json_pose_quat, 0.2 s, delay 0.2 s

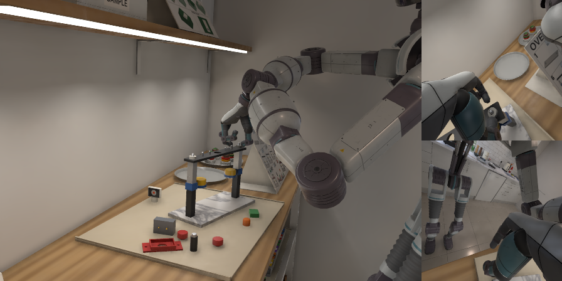R 476 -17 1032, 0 0 -100, -69 72 0, 17, tips 22 32 153, 23 84 154, 9 54 92. L 623 82 1031, -15 4 -99, -93 35 15, 20, tips 24 -31 133, 25 -90 135, 9 -54 91. Base. Camera 303 1468 1327, 28 -94 -19, -95 -30 5
{"right": {"position": [0.476, -0.017, 1.032], "rotation": [0.001, -0.375, 0.927, -0.001], "gripper": 0.017, "thumb": [0.022, 0.032, 0.153], "index": [0.023, 0.084, 0.154], "middle": [0.009, 0.054, 0.092]}, "left": {"position": [0.623, 0.082, 1.031], "rotation": [0.048, 0.569, -0.819, -0.060], "gripper": 0.020, "thumb": [0.024, -0.031, 0.133], "index": [0.025, -0.090, 0.135], "middle": [0.009, -0.054, 0.091]}, "base": [0.000, 0.000, 0.000]}

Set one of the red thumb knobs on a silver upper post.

{"right": {"index": [0.023, 0.085, 0.154]}, "left": {"gripper": 0.018, "index": [0.026, -0.085, 0.136], "middle": [0.009, -0.054, 0.093]}}
